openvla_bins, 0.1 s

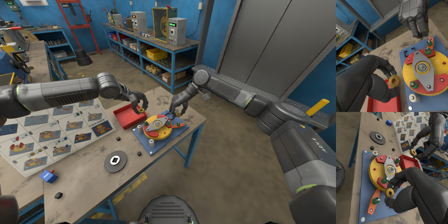R 58 10 620, 0 71 70, -99 11 -11, 18, tips 15 30 124, 23 64 125, 6 63 124, -10 43 56, -22 42 51. L -143 -11 592, 0 71 71, -56 59 -58, 26, tips 16 -27 124, 24 -69 125, 6 -67 125, -10 -43 56, -22 -42 51. Base. Head 0 45. Camera 579, 0 -70 -71

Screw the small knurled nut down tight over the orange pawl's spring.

129 130 131 129 105 107 8 128 128 128 128 128 128 128 128 128 128 128 128 128 128 128 128 128 128 128 128 128 31 128 128 128 128 128 128 128 128 128 128 128 128 128 128 128 128 128 128 128 128
